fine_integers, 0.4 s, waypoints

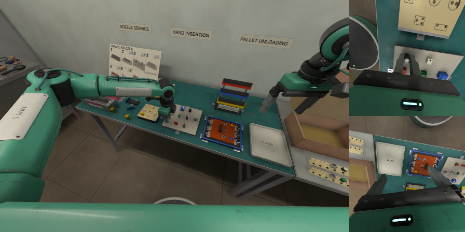R 429 -353 270, 0 0 -100, 0 100 0, 110. L 585 43 33, 0 0 -100, 94 -35 0, 16. Camera 134 -1 563, 67 1 -74, 1 -100 0
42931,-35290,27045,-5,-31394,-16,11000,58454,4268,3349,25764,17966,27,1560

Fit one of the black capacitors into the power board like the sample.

42929,-35298,27042,-6,-31404,-1,11000,58535,4318,5719,24992,19049,29,1015
